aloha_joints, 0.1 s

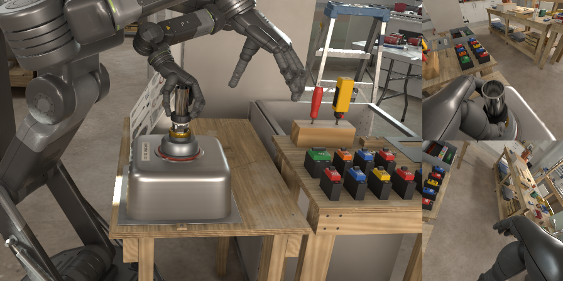R joints 84 48 -66 97 -119 84 -135, 555 -242 402, -1 0 -100, 100 0 -1, 96, tips 15 -12 123, 21 106 124, 4 106 125, -13 107 122, -28 104 102. L joints 81 19 -113 137 19 -93 153, 315 -27 236, 15 -51 -85, -96 -29 0, 45, tips 15 -16 124, 24 -76 125, 7 -77 125, -10 -42 56, -22 -41 51. Torso joints 374. Base. Camera 675 -995 623, -25 88 -41, 95 30 7
[1.419, 0.337, -1.972, 2.395, 0.337, -1.616, 2.675, 0.47, 0.015, -0.016, 0.124, 0.024, -0.076, 0.125, 0.007, -0.077, 0.125, -0.010, -0.042, 0.056, -0.022, -0.041, 0.051, 1.459, 0.836, -1.147, 1.695, -2.072, 1.463, -2.363, 1.00, 0.015, -0.012, 0.123, 0.021, 0.106, 0.124, 0.004, 0.106, 0.125, -0.013, 0.107, 0.122, -0.028, 0.104, 0.102, 0.374, 0.000, 0.000, 0.000]

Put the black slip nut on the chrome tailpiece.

[1.378, 0.350, -1.977, 2.381, 0.295, -1.611, 2.656, 0.31, 0.016, -0.036, 0.120, 0.023, -0.065, 0.123, 0.006, -0.067, 0.123, -0.010, -0.042, 0.056, -0.022, -0.041, 0.051, 1.457, 0.836, -1.148, 1.695, -2.073, 1.462, -2.362, 1.00, 0.015, -0.012, 0.123, 0.021, 0.106, 0.124, 0.004, 0.106, 0.125, -0.013, 0.107, 0.122, -0.028, 0.104, 0.102, 0.374, 0.000, 0.000, 0.000]
